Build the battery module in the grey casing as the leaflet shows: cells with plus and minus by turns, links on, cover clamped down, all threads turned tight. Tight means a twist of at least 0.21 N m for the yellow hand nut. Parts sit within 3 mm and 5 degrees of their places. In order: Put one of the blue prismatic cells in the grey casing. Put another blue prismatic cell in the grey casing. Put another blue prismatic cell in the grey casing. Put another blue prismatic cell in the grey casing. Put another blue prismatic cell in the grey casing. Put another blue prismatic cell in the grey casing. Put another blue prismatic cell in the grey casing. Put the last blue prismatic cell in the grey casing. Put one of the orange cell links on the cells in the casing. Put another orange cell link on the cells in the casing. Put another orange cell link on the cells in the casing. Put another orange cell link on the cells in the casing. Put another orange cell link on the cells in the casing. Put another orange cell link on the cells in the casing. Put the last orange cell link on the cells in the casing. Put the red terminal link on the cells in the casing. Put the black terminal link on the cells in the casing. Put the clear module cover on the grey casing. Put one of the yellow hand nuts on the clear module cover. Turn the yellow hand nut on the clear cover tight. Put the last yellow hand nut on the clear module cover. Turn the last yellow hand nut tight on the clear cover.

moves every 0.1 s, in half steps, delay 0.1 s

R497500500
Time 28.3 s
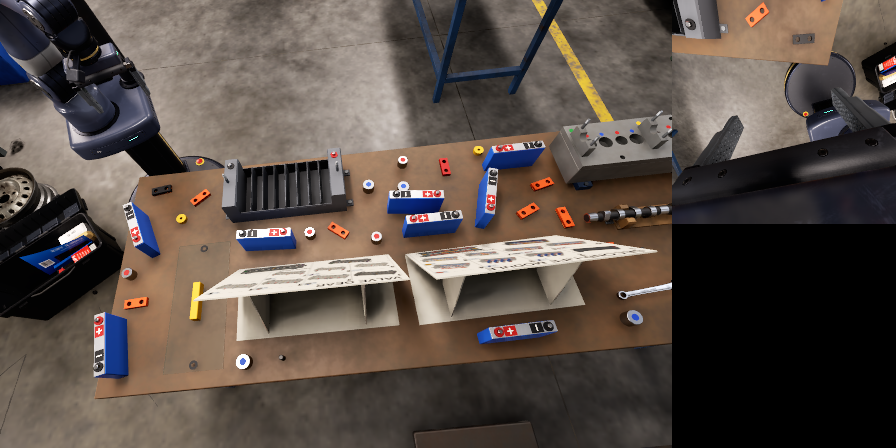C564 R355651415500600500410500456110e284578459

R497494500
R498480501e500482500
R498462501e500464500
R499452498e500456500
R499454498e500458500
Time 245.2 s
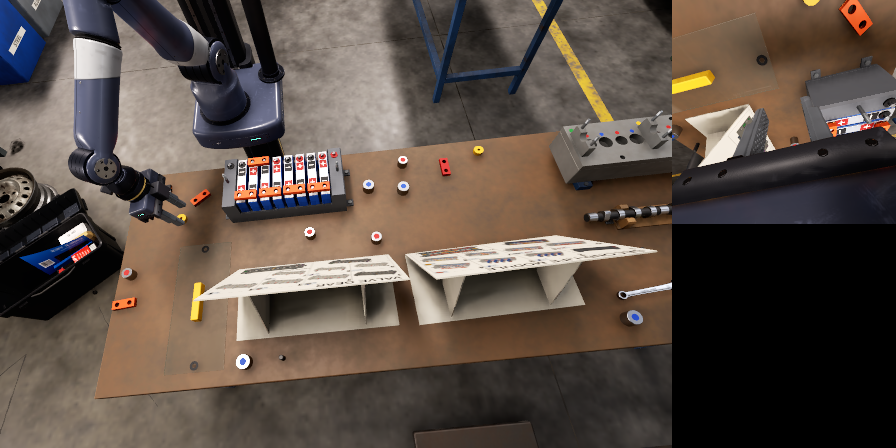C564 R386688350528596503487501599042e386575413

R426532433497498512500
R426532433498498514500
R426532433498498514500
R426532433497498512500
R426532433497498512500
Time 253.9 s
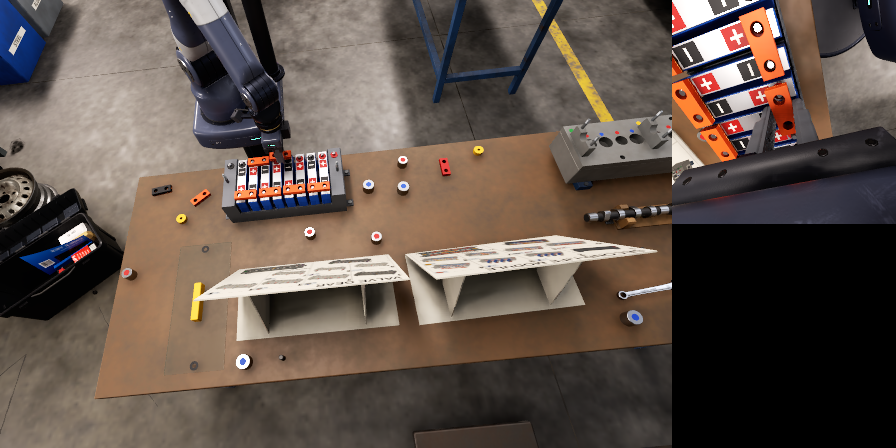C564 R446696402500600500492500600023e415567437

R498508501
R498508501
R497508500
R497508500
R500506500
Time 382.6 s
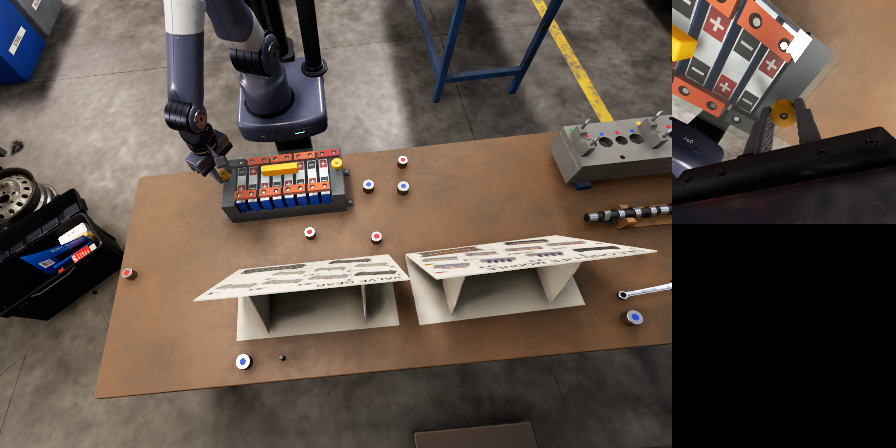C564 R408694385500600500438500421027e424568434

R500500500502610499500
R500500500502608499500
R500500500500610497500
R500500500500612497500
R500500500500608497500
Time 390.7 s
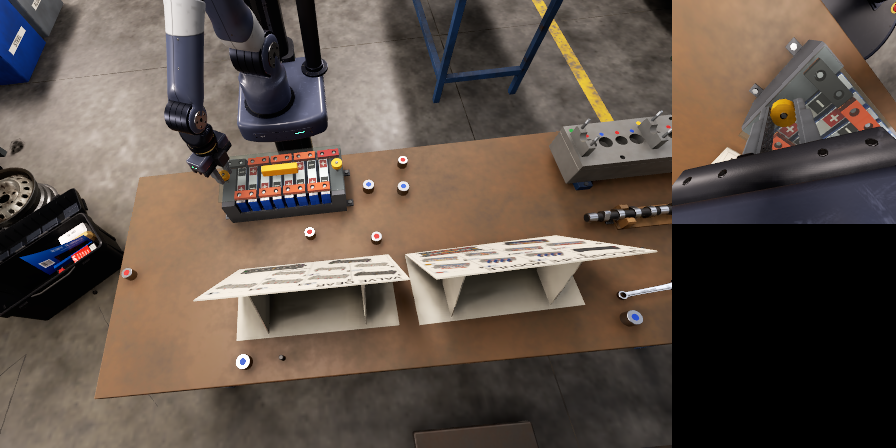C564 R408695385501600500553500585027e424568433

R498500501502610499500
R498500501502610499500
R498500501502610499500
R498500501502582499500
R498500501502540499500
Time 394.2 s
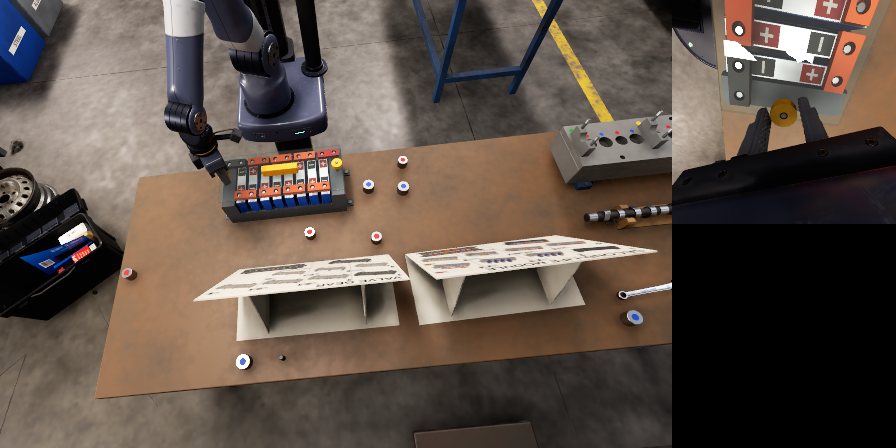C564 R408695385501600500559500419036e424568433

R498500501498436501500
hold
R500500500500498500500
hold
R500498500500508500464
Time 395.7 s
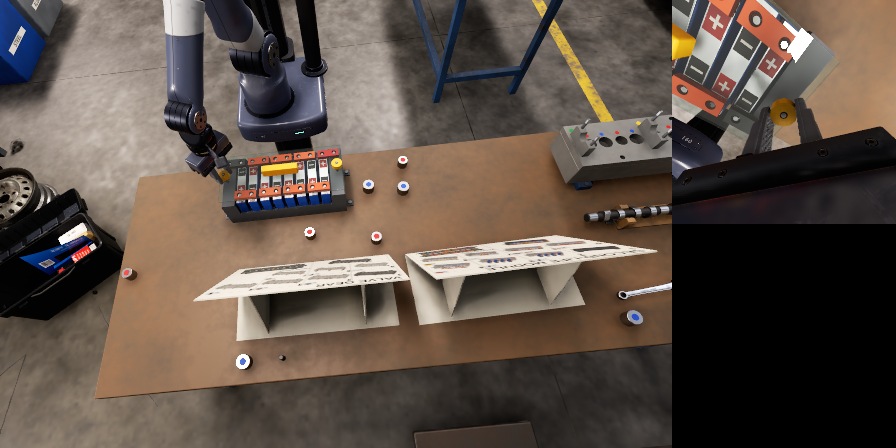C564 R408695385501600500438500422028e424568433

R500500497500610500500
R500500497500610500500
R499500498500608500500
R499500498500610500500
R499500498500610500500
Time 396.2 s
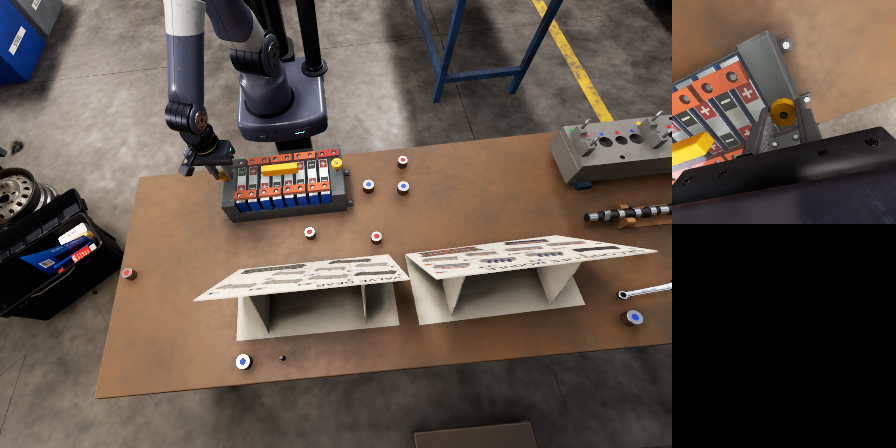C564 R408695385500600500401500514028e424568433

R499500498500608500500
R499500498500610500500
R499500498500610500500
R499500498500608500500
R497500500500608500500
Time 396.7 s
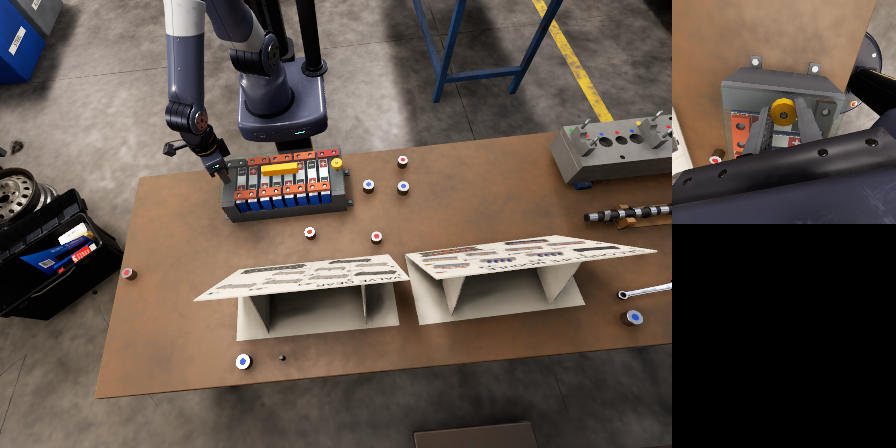C564 R409695385500600500453500588028e424568433

R497500500500608500500
R497500500500610500500
R497500500500612500500
R497500500500610500500
R497500500500608500500
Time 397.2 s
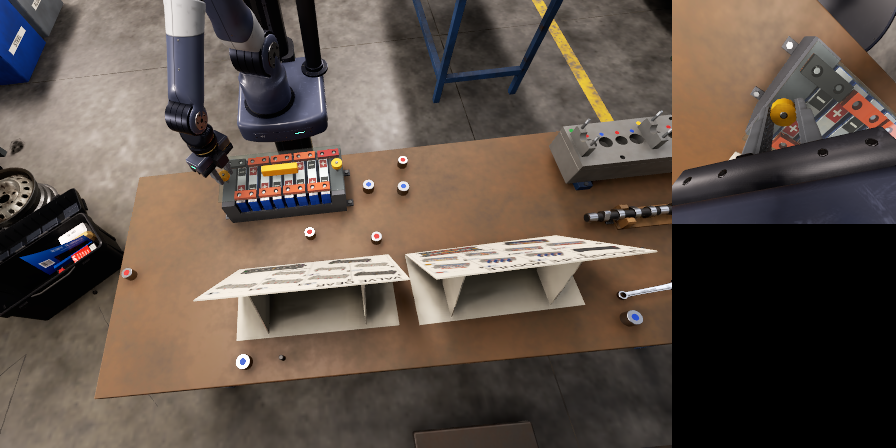C564 R409695385501600500562500579028e424568433

R498500501502608499500
R498500501502608499500
R498500501502602499500
R498500501500564500500
R498500501500522500500
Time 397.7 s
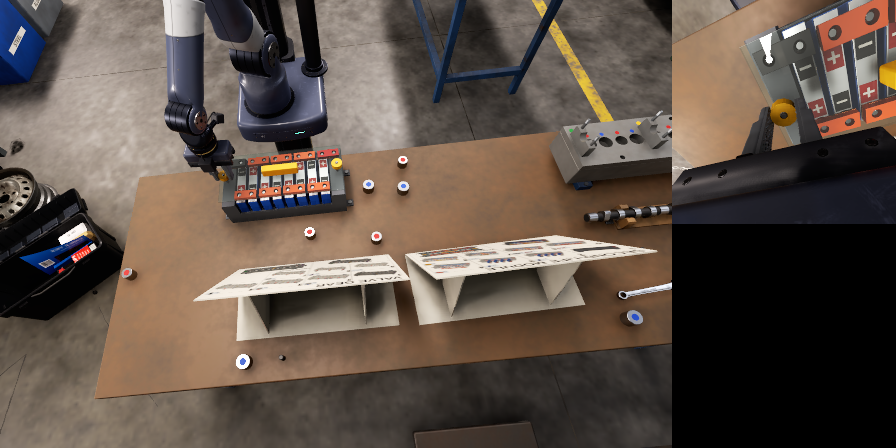C564 R408695385501600500600499494028e424568433

hold
hold
R498500501500454500510
R498500501500408500508
R498500501500390500500
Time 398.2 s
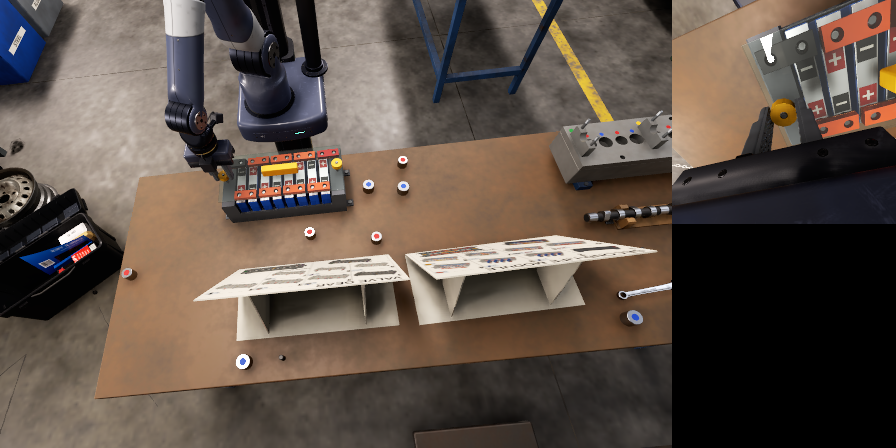C564 R408695385500600500600500504029e424568433

R500500500500390500500
R500500500500390500500
R500500500500392500500
R500498503500392500500
R500498503499392498500
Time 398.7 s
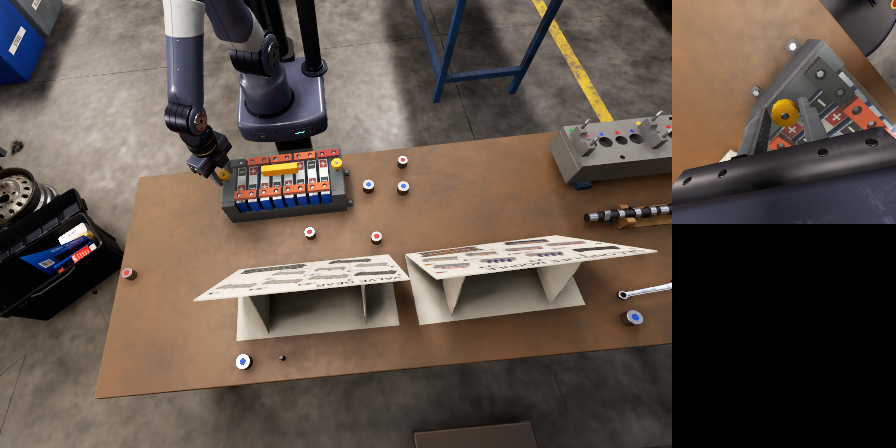C564 R408695385500600500538499593036e423568432

R500500500499392498500
R500500500498390501500
R500500500498390501500
R498500501500392500500
R498500501500392500500
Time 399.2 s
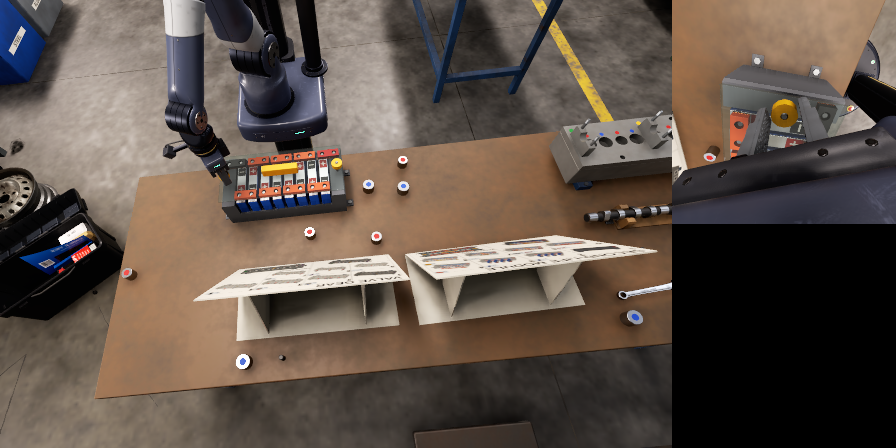C564 R408695385501600500439500579036e424568433

R500498500500392500500
R500498500500392500500
R500500500500390500500
R498500501500390500500
R498500501500392500500
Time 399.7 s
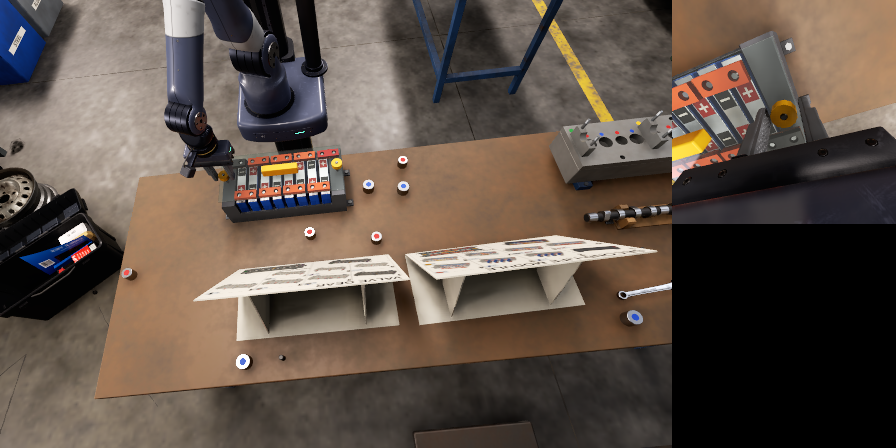C564 R408695385501600501401501488036e423568433

R500500500497390500500
R501500502497392500500
R500498503500390500500
R498498501500392500500
R500500500500390500500
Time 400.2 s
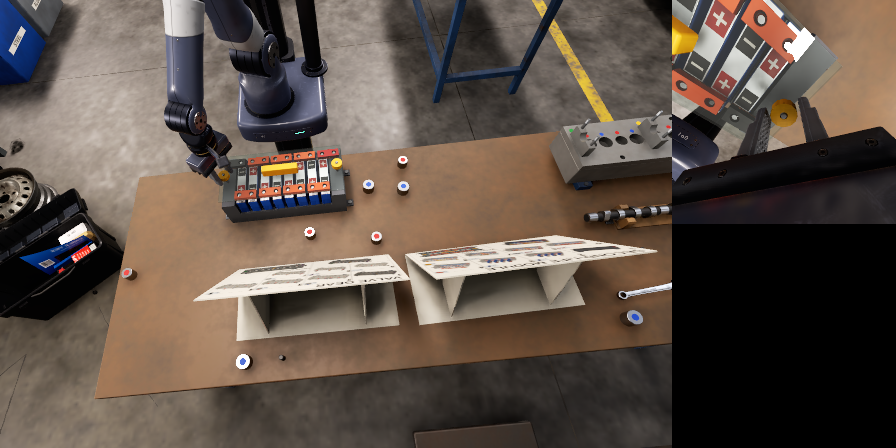C564 R408695385501600500460501408036e423568433

R500500500498390501500
R500500500498390501500
R500500500500390500500
R500500500500390500500
R498498501499400498500
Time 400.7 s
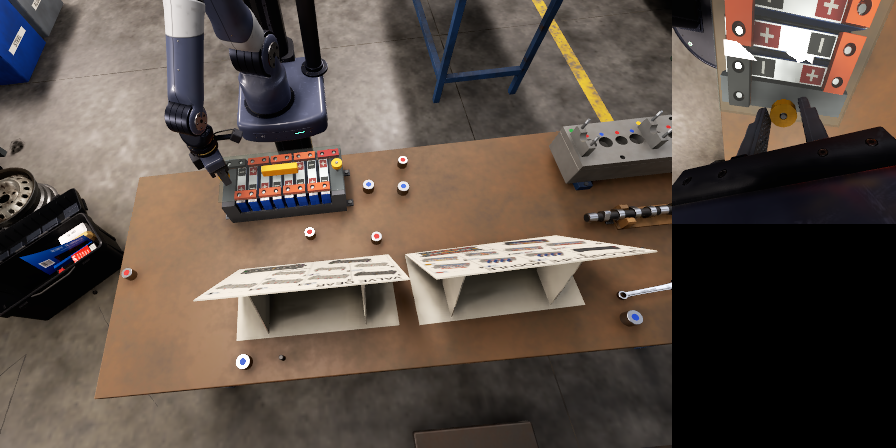C564 R408695385501600500551500414036e424568433

R498498501499436498500
hold
hold
hold
R501500502500546500464
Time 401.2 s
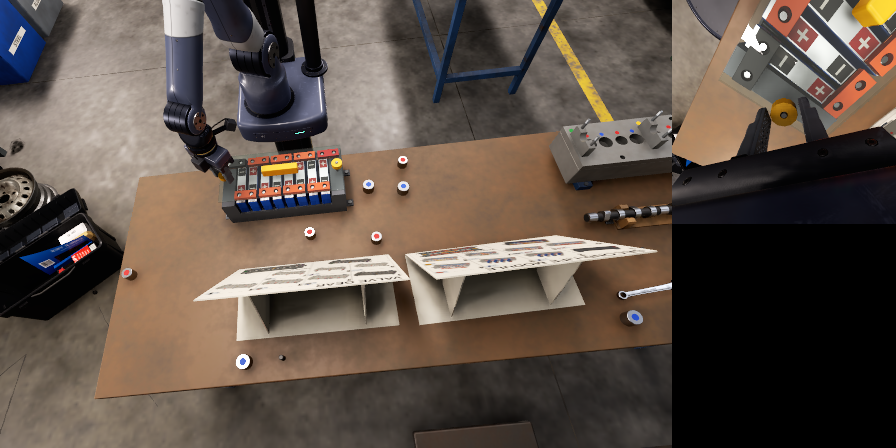C564 R408695385501600500585499448036e423568433

R501500502501592502500
R500500500501606502500
R500500500500610500500
R500500500500610500500
R500500500500610500500
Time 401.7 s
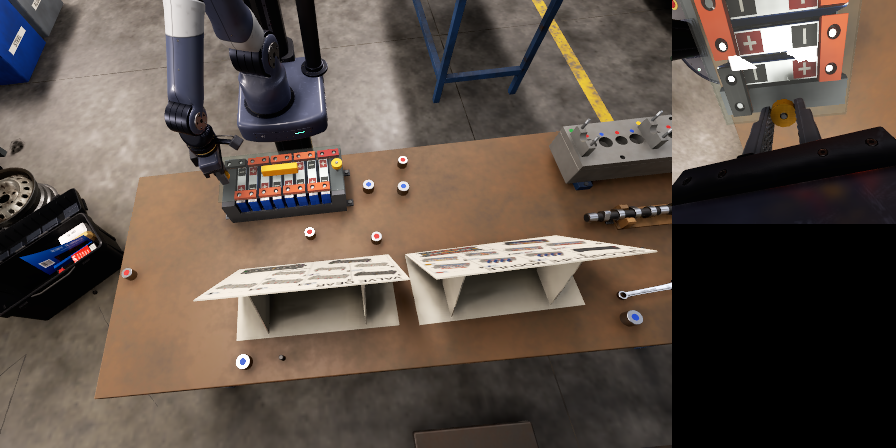C564 R408695385500600500516500401027e424568433

R500500500500612500500
R500500500500610500500
R500500500500608500500
R500500500502610499500
R500500500502612499500
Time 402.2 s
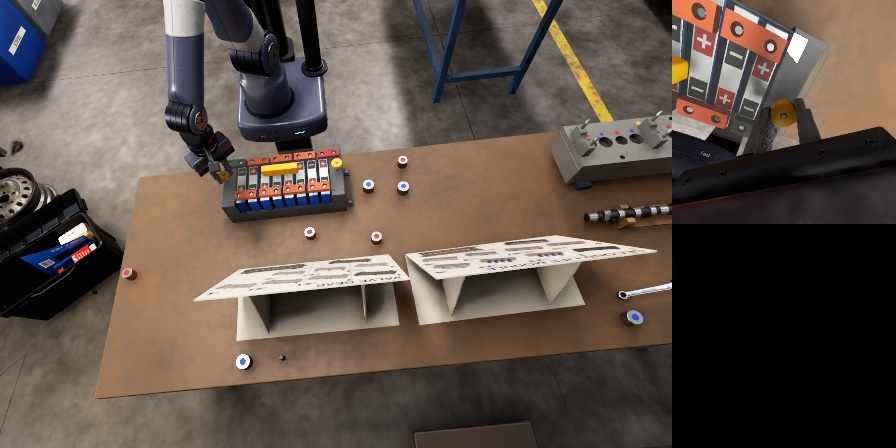C564 R408695385500600500423500437027e424568433

R499500498502608499500
R499500498502608499500
R499500498500610500500
R499500498500610500500
R499500498500608500500
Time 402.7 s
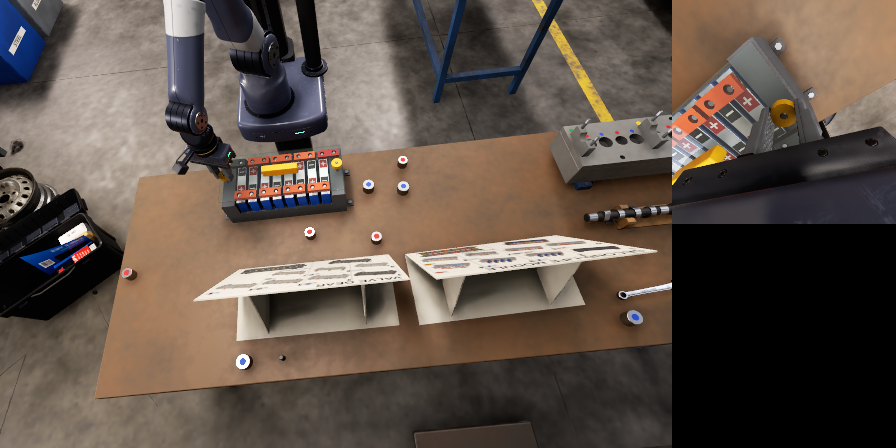C564 R408695385500600500406500535027e424568433

R499500498500608500500
R499500498502610499500
R499500498502610499500
R499500498500610500500
R497500500500612500500
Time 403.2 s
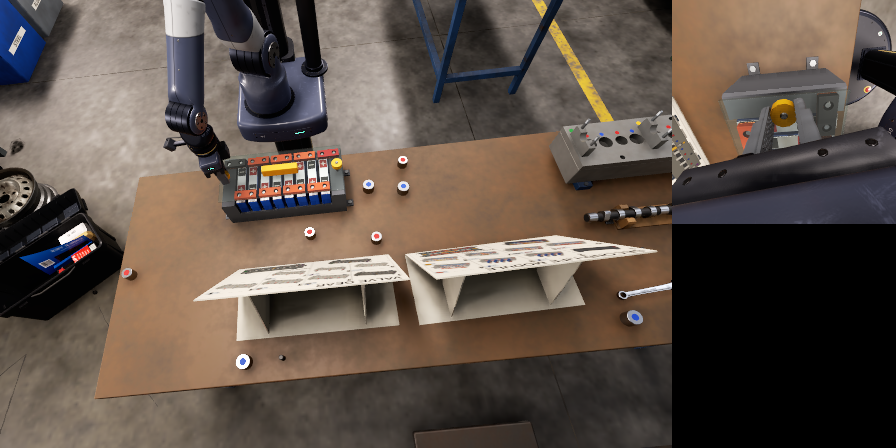C564 R408695385500600500483500599027e424568433

R497500500502610499500
R497500500502610499500
R497500500502610499500
R498500501502610499500
R498500501502610499500
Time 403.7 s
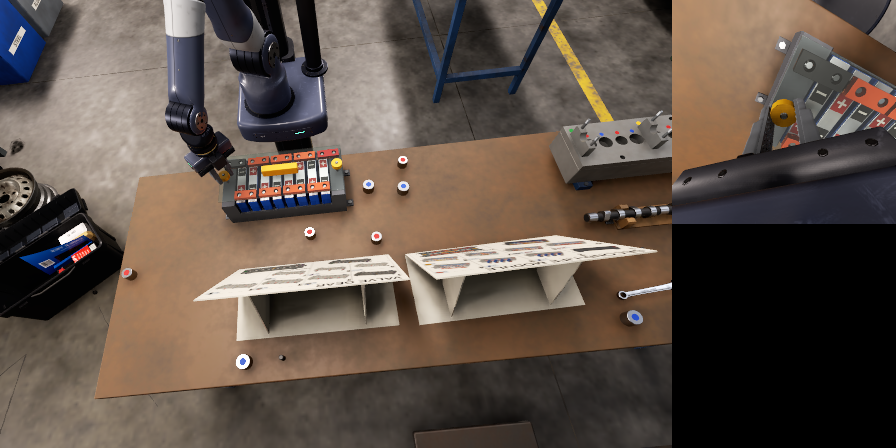C564 R408695385500600500576500564027e424568433

R498500501502610499500
R498500501502602499500
R498500501502564499500
R498500501502524499500
hold
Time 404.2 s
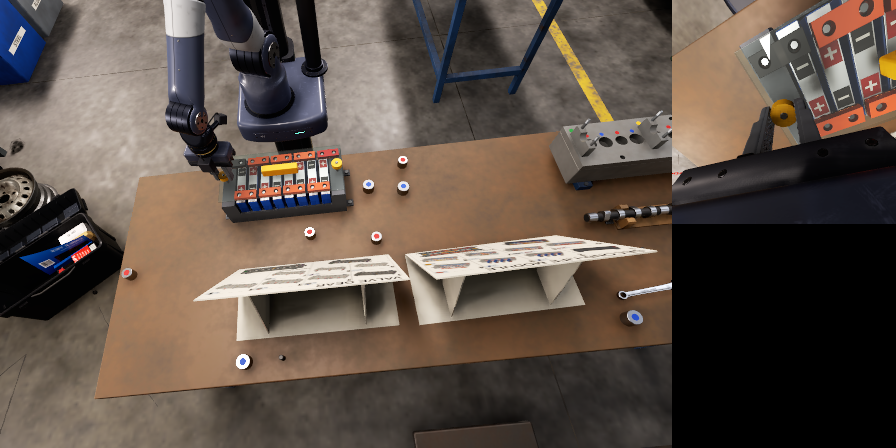C564 R408696385500600500600500491027e424568433

hold
R498500501500452500510
R498500501500406500509
R500500500500390500500
R500500500500390500500
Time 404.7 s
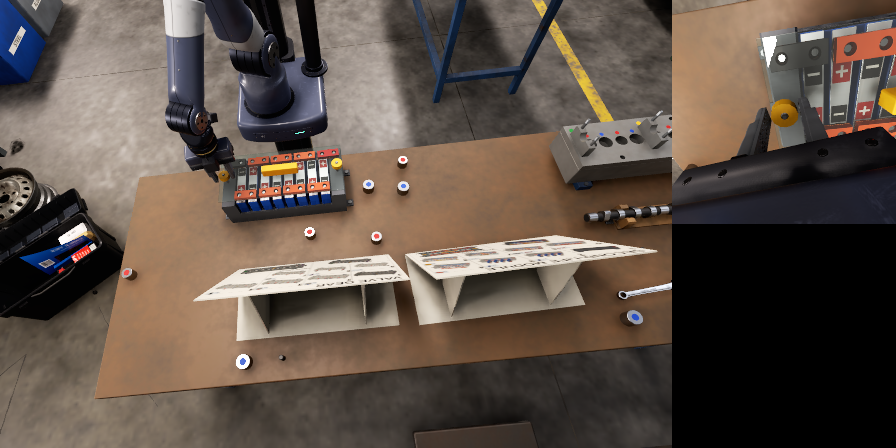C564 R408696385500600500597500523036e424568433

R500500500500390500500
R498498501500390500500
R500498503500390500500
R501500502500390500500
R500500500500392500500
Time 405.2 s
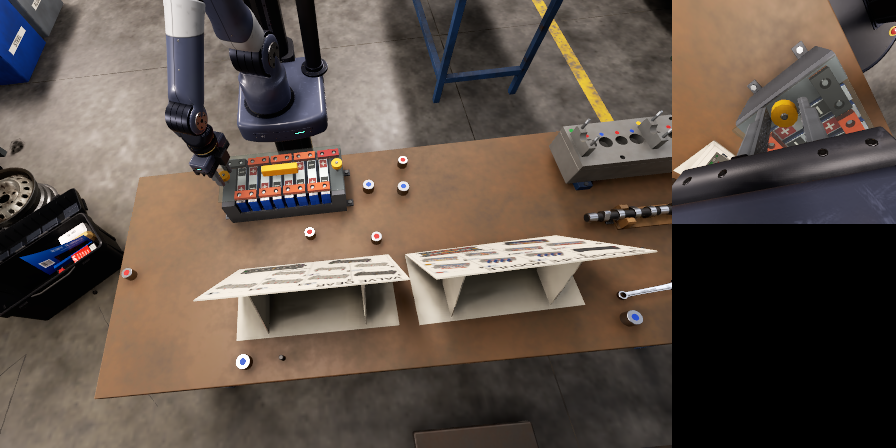C564 R408695385500600500518500598036e424568433

R500500500500390500500
R498500501500392500500
R498500501500392500500
R500498500500390500500
R500498500500390500500
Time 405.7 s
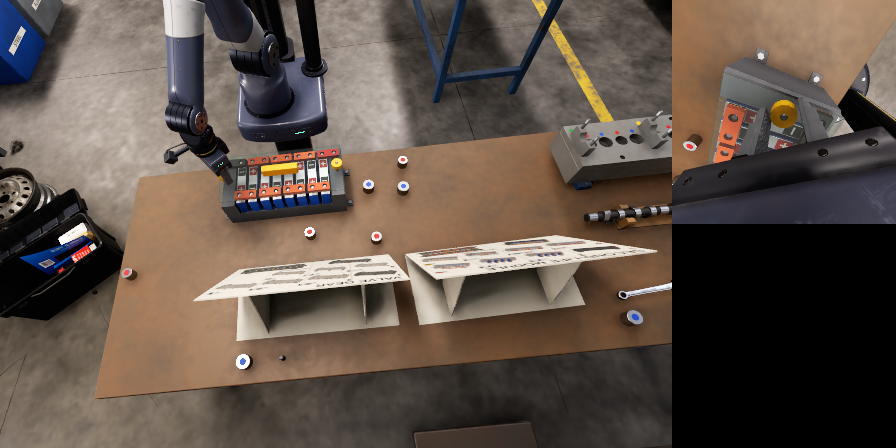C564 R408696385500600500424500566036e423568432

R500500500500390500500
R498500501500392500500
R500500500500390500500
R500500500500390500500
R500500500499392498500
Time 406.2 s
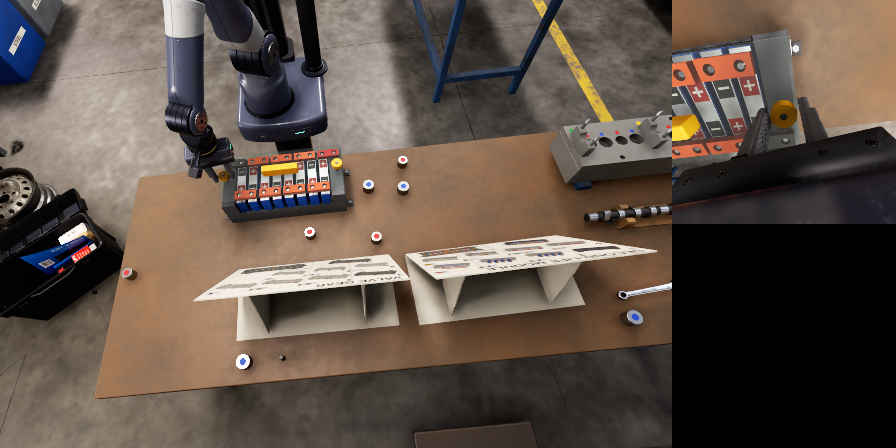C564 R408696385500600500406501467036e423568432

R498498501499392498500
R498498501498388501500
R500500500498390501500
R501500502500390500500
R498500501500392500500
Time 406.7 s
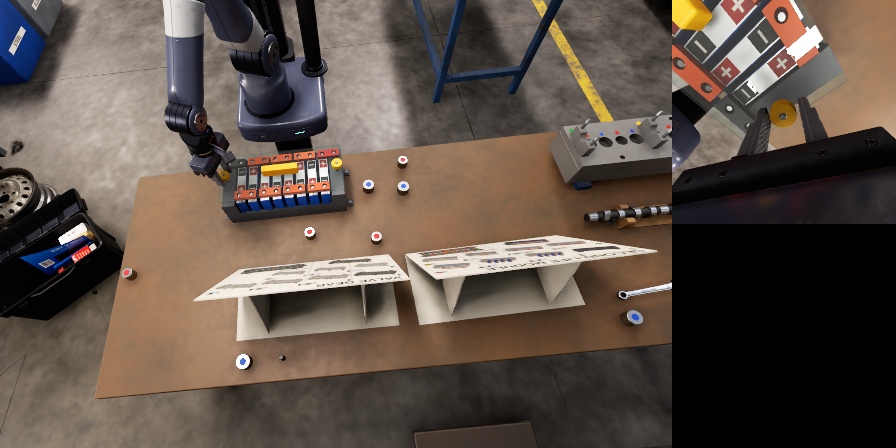C564 R408696385501600500471500404036e423568432

R498500501498390501500
R500500500498390501500
R501498502500392500500
R500498500500398500500
R498500501499436498500
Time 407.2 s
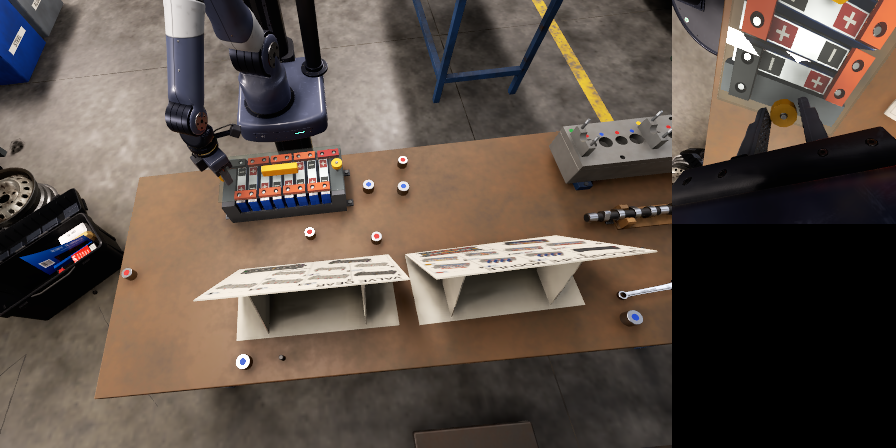C564 R408695385500600500575500434036e423568432

R498500501500478500500
hold
hold
R500500500500548500464
R500500500500594500500
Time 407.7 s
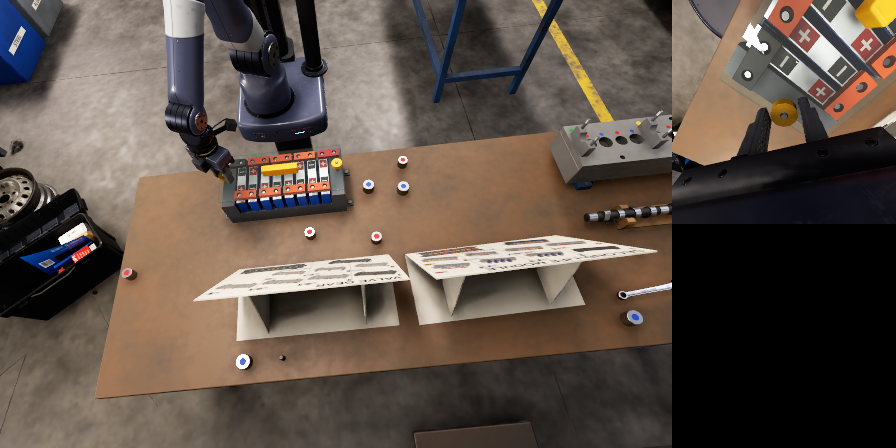C564 R408696385500600500586500449036e423568432

R500500500500608500500
R500500500500608500500
R500500500500610500500
R500500500500608500500
R500500500500608500500
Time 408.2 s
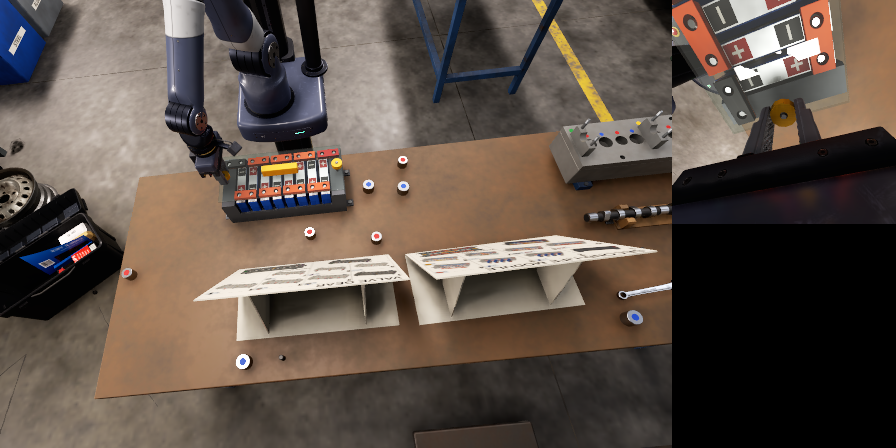C564 R408696385500600500506500400027e423568432

R500500500500610500500
R500500500500608500500
R502500499500610500500
R500500497502610499500
R499500498502610499500
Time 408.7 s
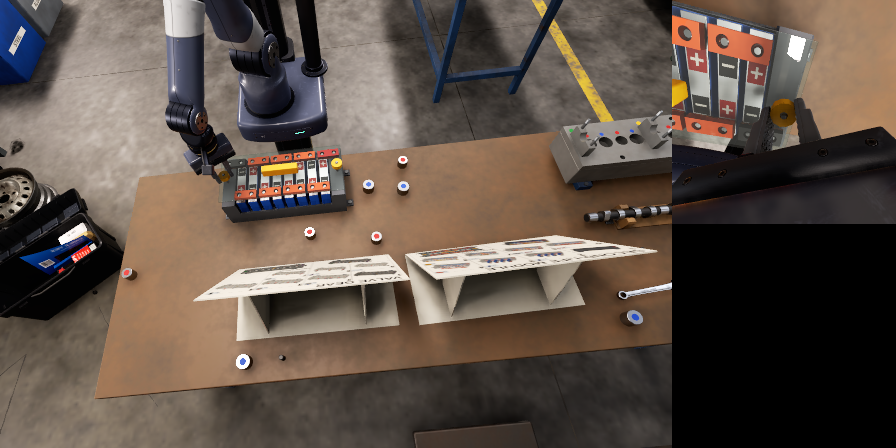C564 R408696385500600500417500444027e423568433

R499500498500610500500
R499500498500610500500
R499500498500610500500
R499500498500610500500
R499500498500610500500
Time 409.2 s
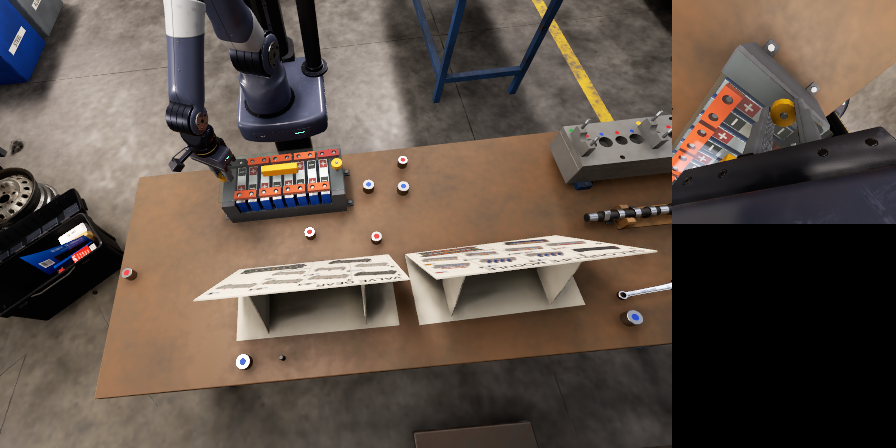C564 R408696385500600500410500543027e423568432

R499500498500610500500
R499500498500610500500
R497500500500606500500
R497500500500580500500
R500500500500486500500
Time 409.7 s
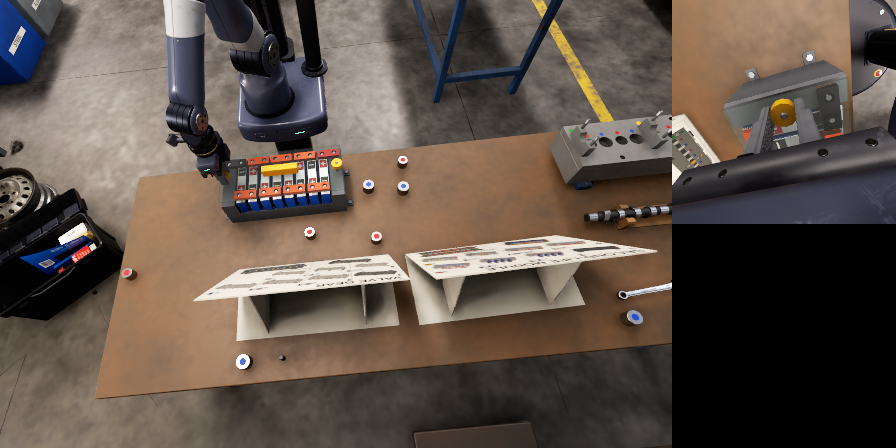C564 R409696385500600500497500600027e423568432

R498500501500460500500
hold
hold
hold
R498500501500538500500
R498500501500578500500
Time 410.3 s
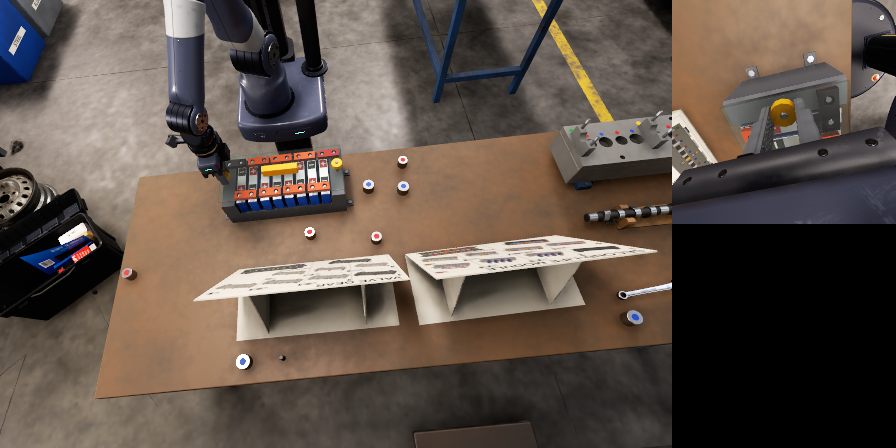C564 R409696385500600500485500599027e423568432

R498500501500596500500
R498500501500598500500
R498500501500596500500
R498500501500600500500
R500500503500600500500
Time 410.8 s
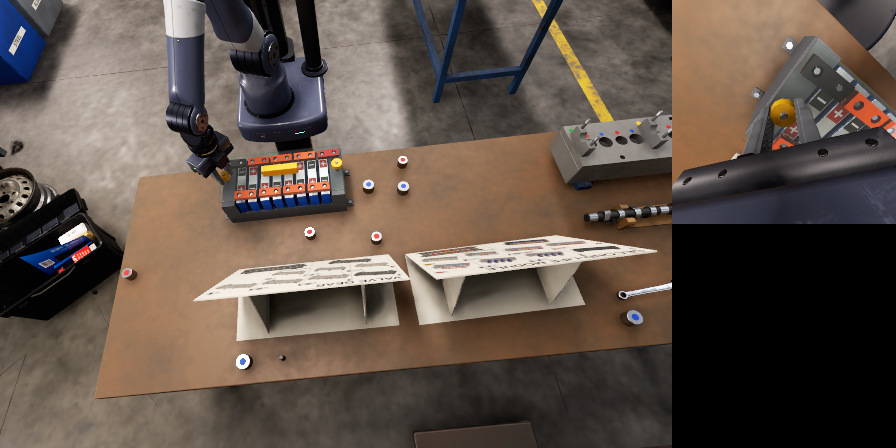C564 R408696385500600500561500579027e424568432

R500500503500600500500
R501500502502600499493
R501500502502592499500
R501500502500558500500
R501500502500522500500
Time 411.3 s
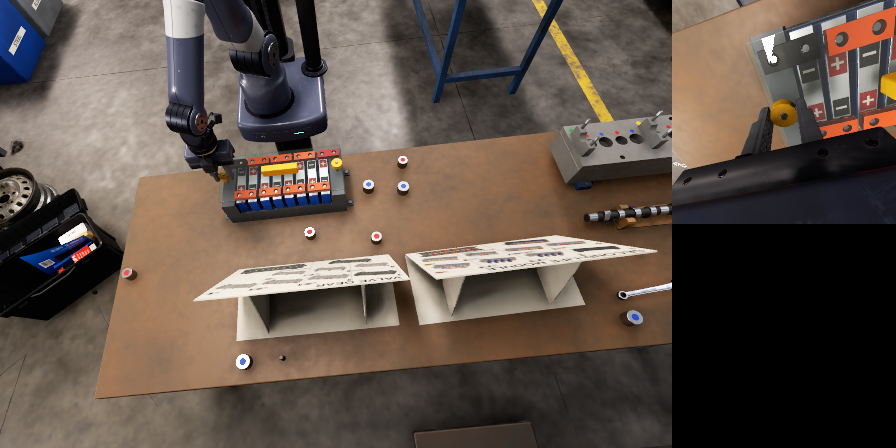C564 R408696385500600500600500501029e423568432

hold
hold
hold
hold
R500500500500498500515
hold
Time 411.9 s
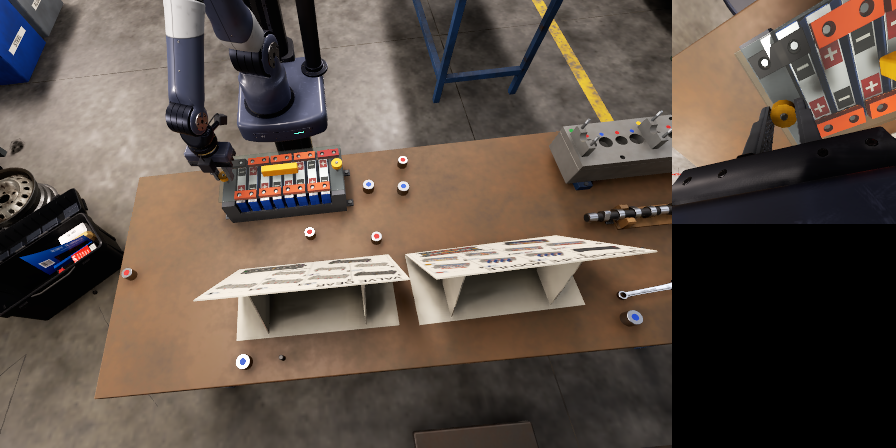C564 R408696385500600500600500491028e423568432

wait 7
R498500501
hold
hold
hold
R501482502500498500500
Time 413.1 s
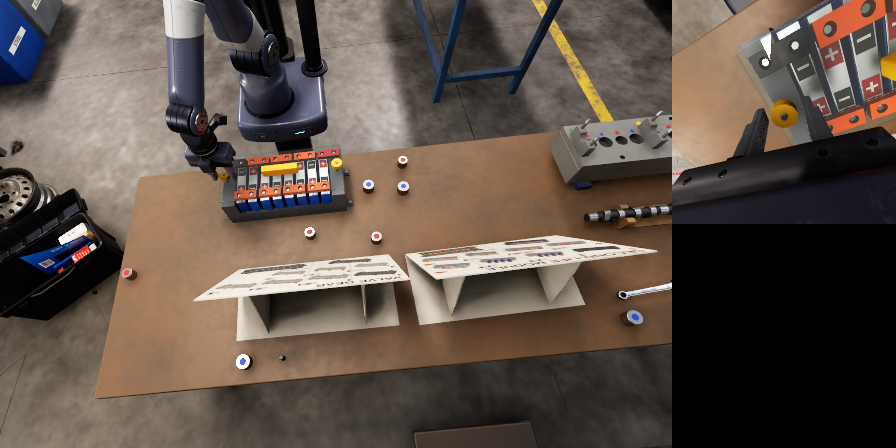C564 R408696385500600500600500492042e423569432

R504460502500494500500
R509434505500486500500
R516416508500476500500
R520406510500466500500
R524400512500460500500
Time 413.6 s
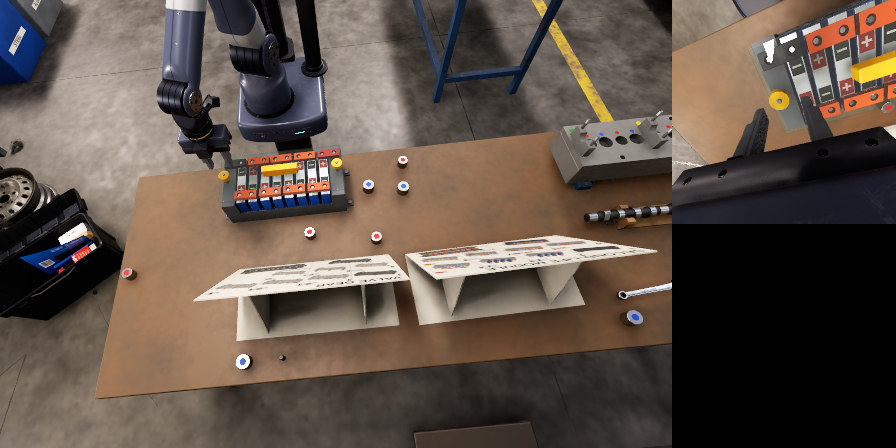C564 R411680386500600500600500506042e428565444

R527400512500458500500
R530398512500456500500
R528400514502456499500
R527402512502456499500
R530400512502452499500
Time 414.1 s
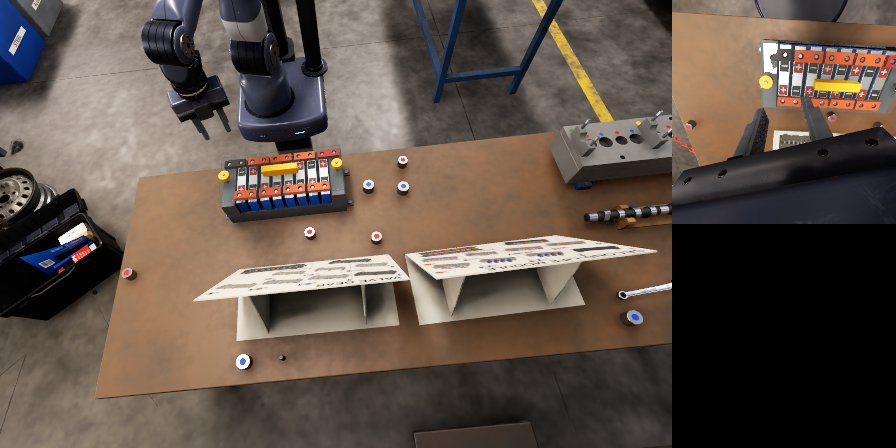C564 R419652389500600500589500545042e434564466

R534404512500448500500
R543418510500432500500
R555436509502416499500
R560472506502410499500
R561506504500408500500
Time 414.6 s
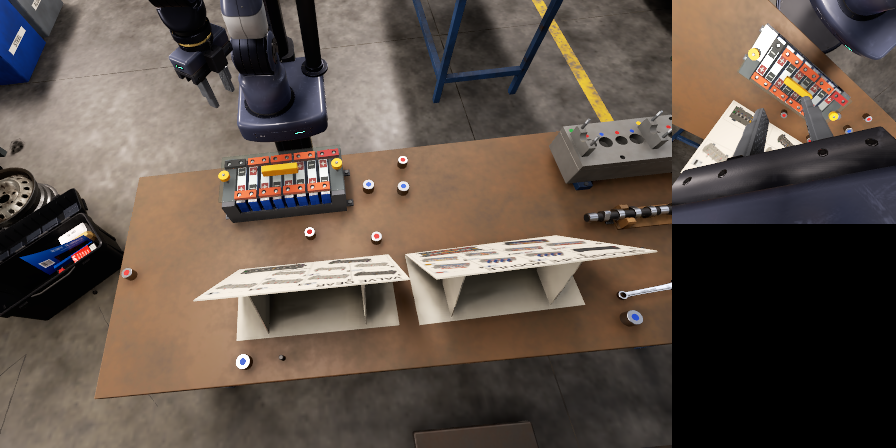C564 R431630392500600500544500590042e434565476

R563534500500404500500
R563552497502404499500
R560560496500406497500
R563564497499404498500
R564562498499404498500
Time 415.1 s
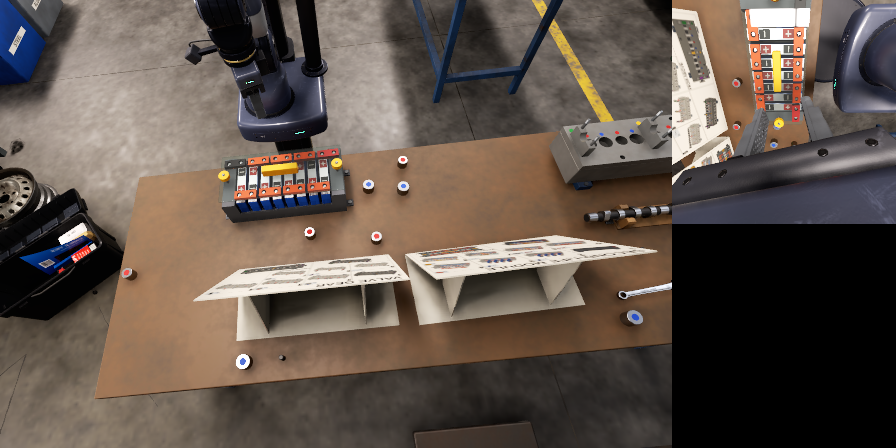C564 R447640392500600500464500593042e430564473

R562562498500406500500
R562562498500406500500
R563562497500404500500
R563562497502404499500
R562562498500406497500
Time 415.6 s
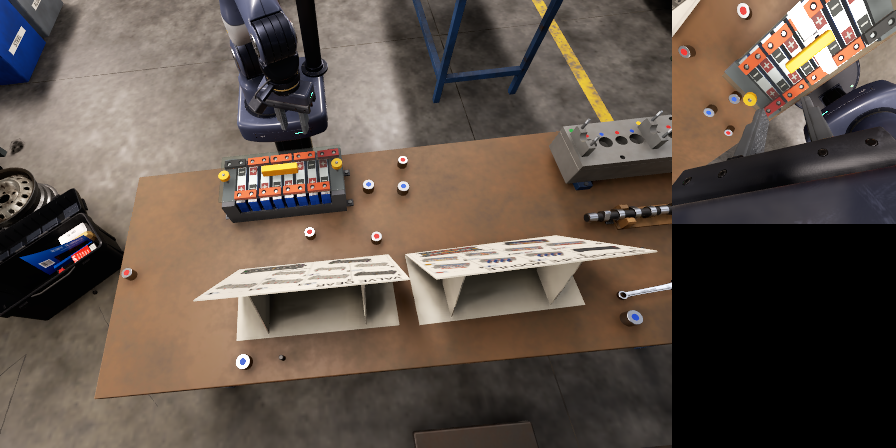C564 R466659392499600500402499519042e432563462

R562562498499406498500
R562564498499404498500
R559566498500412500500
R552566498500422500500
R537556499499444498500
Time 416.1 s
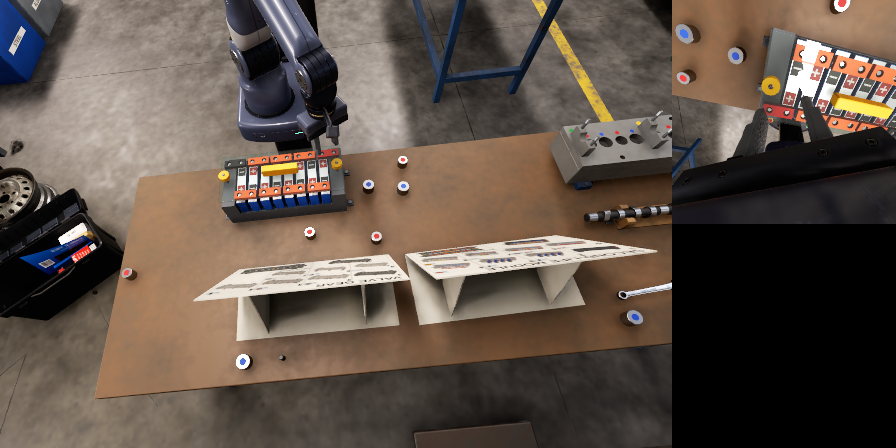C564 R482676391499600500417500444042e443565446

R517538499499470498500
R504520502
R498506501502498499500
hold
R497498500500500500500
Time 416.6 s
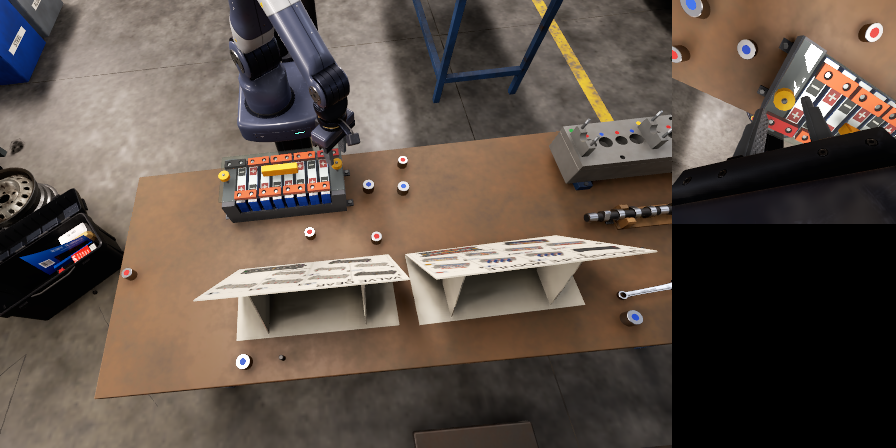C564 R487685391500600500437500422042e449568439

hold
R498500501
R498510501
R497524500
R497534500
